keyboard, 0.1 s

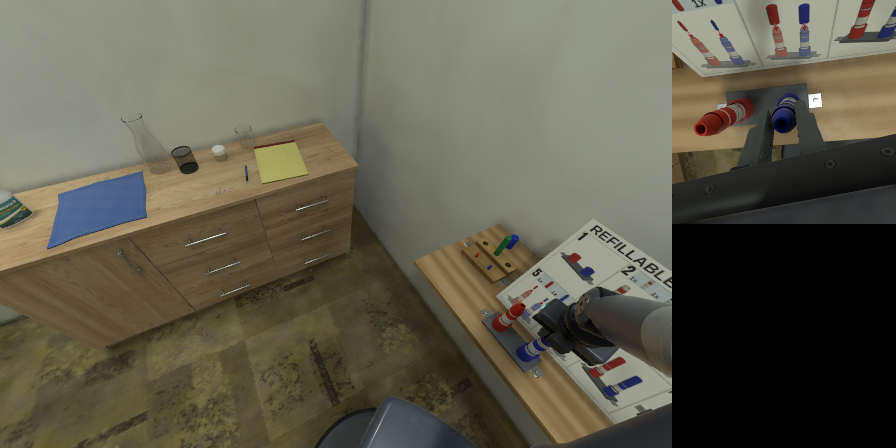R 467 608 204, 25 95 18, 57 0 -82, 24. Base. Camera 732, 0 75 66, 100 0 0

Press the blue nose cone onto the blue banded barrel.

> x24
